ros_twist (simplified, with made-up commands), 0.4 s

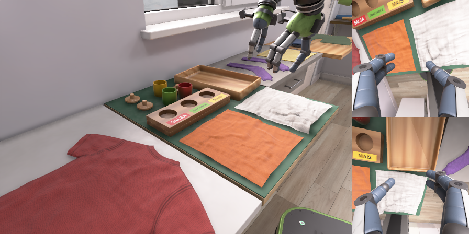R 471 -201 962, 15 -9 -98, -4 -100 8, 65, tips 0 -41 145, 12 40 147, -12 40 147. L 351 -19 971, 23 10 -97, -58 -78 -22, 64, tips 0 42 146, 12 -40 147, -12 -40 147. Base. Camera 322 671 1173, 42 -76 -50, -88 -47 -3

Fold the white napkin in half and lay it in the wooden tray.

right_twist: {linear: {x: -0.098, y: 0.051, z: 0.012}, angular: {x: 0.12, y: 0.26, z: -0.61}}
right_gripper: {position: 0.065}
right_thumb: {thumb_x: 0.000, thumb_y: 0.000, thumb_z: 0.000}
right_index: {index_x: 0.000, index_y: 0.000, index_z: 0.000}
right_middle: {middle_x: 0.000, middle_y: 0.000, middle_z: 0.000}
left_twist: {linear: {x: -0.165, y: -0.142, z: 0.004}, angular: {x: -0.15, y: 0.32, z: 0.56}}
left_gripper: {position: 0.064}
left_thumb: {thumb_x: 0.000, thumb_y: 0.000, thumb_z: 0.000}
left_index: {index_x: 0.000, index_y: 0.000, index_z: 0.000}
left_middle: {middle_x: 0.000, middle_y: 0.000, middle_z: 0.000}
cmd_vel: {linear: {x: 0.000, y: 0.000}, angular: {z: 0.000}}
